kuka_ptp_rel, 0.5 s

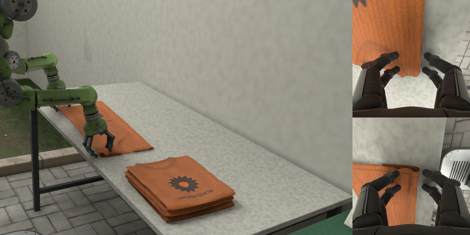R joints -4 -37 42 82 154 85 -21, 398 -180 24, 26 0 -97, -97 0 -26, 48, tips 18 -32 146, 18 32 146, -18 33 146, -18 -33 146. L joints 39 -24 48 61 36 -88 -15, 410 410 27, 26 0 -96, -96 0 -26, 52, tips 19 34 147, 18 -34 146, -18 -34 147, -18 34 146. Torso joints 833. Base. Camera -218 -1695 775, 51 79 -34, 85 -51 8

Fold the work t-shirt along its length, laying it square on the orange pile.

R: PTP_REL {A1 -0.04, A2 -1.11, A3 0.41, A4 0.74, A5 -0.31, A6 1.11, A7 -0.41}
R: GRIP(47.2)
R: SET_middle({middle_x 0.0, middle_y -1.1, middle_z 0.6})
L: PTP_REL {A1 0.47, A2 -0.94, A3 0.47, A4 0.51, A5 -0.17, A6 -0.93, A7 0.04}
L: GRIP(50.1)
L: SET_index({index_x 0.0, index_y 1.6, index_z -0.1})
